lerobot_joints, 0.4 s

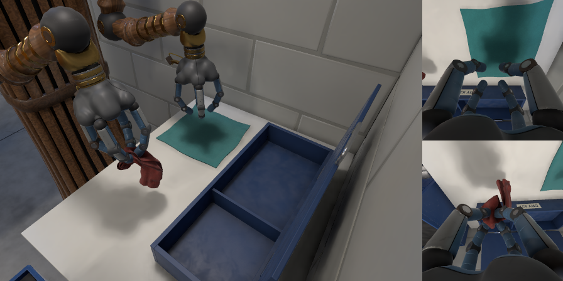R joints 7 -16 -17 134 -9 -99 -33, 476 -173 213, 34 -2 -94, 73 63 25, 18, tips 0 -18 177, 14 1 178, 1 20 176, -13 1 178. L joints 24 -13 -33 123 -8 -106 -42, 453 144 148, 9 -1 -100, -66 74 -7, 46, tips 0 33 179, 33 0 179, 0 -33 179, -33 0 179. Torso joints 601. Base. Camera 879 -431 667, -40 61 -68, 83 56 1
{"right_j1.pos": 6.7, "right_j2.pos": -15.7, "right_j3.pos": -16.9, "right_j4.pos": 133.9, "right_j5.pos": -8.7, "right_j6.pos": -99.0, "right_j7.pos": -32.9, "right_grip.pos": 9, "right_thumb_x.pos": 0.0, "right_thumb_y.pos": -17.8, "right_thumb_z.pos": 176.9, "right_index_x.pos": 14.5, "right_index_y.pos": 1.3, "right_index_z.pos": 177.5, "right_middle_x.pos": 0.7, "right_middle_y.pos": 20.2, "right_middle_z.pos": 176.1, "right_ring_x.pos": -13.2, "right_ring_y.pos": 0.9, "right_ring_z.pos": 177.5, "left_j1.pos": 24.0, "left_j2.pos": -12.8, "left_j3.pos": -33.5, "left_j4.pos": 122.8, "left_j5.pos": -7.5, "left_j6.pos": -106.4, "left_j7.pos": -42.1, "left_grip.pos": 23, "left_thumb_x.pos": 0.0, "left_thumb_y.pos": 32.9, "left_thumb_z.pos": 178.9, "left_index_x.pos": 32.6, "left_index_y.pos": -0.1, "left_index_z.pos": 179.0, "left_middle_x.pos": -0.1, "left_middle_y.pos": -32.6, "left_middle_z.pos": 179.0, "left_ring_x.pos": -32.8, "left_ring_y.pos": 0.2, "left_ring_z.pos": 179.1, "t1.pos": 600.7, "forward.pos": 0.0, "left.pos": 0.0, "turn_left.pos": 0.0}

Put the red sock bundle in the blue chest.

{"right_j1.pos": 8.4, "right_j2.pos": -10.2, "right_j3.pos": -17.3, "right_j4.pos": 132.1, "right_j5.pos": -7.0, "right_j6.pos": -101.6, "right_j7.pos": -27.0, "right_grip.pos": 2, "right_thumb_x.pos": 0.0, "right_thumb_y.pos": 1.9, "right_thumb_z.pos": 164.8, "right_index_x.pos": -17.1, "right_index_y.pos": -0.3, "right_index_z.pos": 154.6, "right_middle_x.pos": 0.5, "right_middle_y.pos": -7.4, "right_middle_z.pos": 158.3, "right_ring_x.pos": 18.4, "right_ring_y.pos": 0.0, "right_ring_z.pos": 154.6, "left_j1.pos": 24.0, "left_j2.pos": -12.7, "left_j3.pos": -33.5, "left_j4.pos": 122.7, "left_j5.pos": -7.5, "left_j6.pos": -106.4, "left_j7.pos": -42.1, "left_grip.pos": 23, "left_thumb_x.pos": 0.0, "left_thumb_y.pos": 32.9, "left_thumb_z.pos": 179.5, "left_index_x.pos": 32.7, "left_index_y.pos": -0.1, "left_index_z.pos": 179.3, "left_middle_x.pos": 0.0, "left_middle_y.pos": -32.7, "left_middle_z.pos": 179.3, "left_ring_x.pos": -32.5, "left_ring_y.pos": 0.2, "left_ring_z.pos": 179.3, "t1.pos": 600.8, "forward.pos": -0.1, "left.pos": 0.0, "turn_left.pos": 0.0}
